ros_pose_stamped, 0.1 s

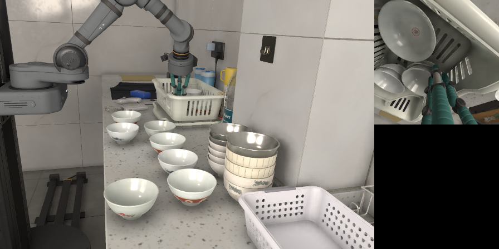R 615 51 105, 9 37 -93, -20 -91 -38, 21. Camera 301 -1156 394, 27 91 -31, 96 -27 5
pose: {position: {x: 0.6152, y: 0.0507, z: 0.1046}, orientation: {x: -0.976, y: 0.105, z: -0.025, w: 0.190}}
gripper: {position: 0.0206}

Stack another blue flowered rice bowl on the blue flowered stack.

pose: {position: {x: 0.6139, y: 0.0432, z: 0.1226}, orientation: {x: -0.976, y: 0.105, z: -0.025, w: 0.190}}
